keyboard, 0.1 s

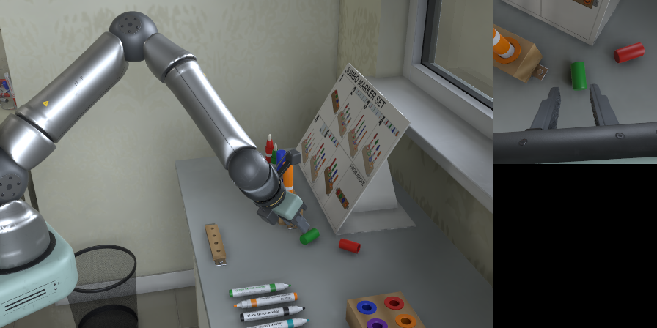R 90 699 1084, 44 80 41, 69 -1 -72, 36. Base. Camera 763, -1 46 89, 100 2 0

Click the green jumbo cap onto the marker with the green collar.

> d2 f4
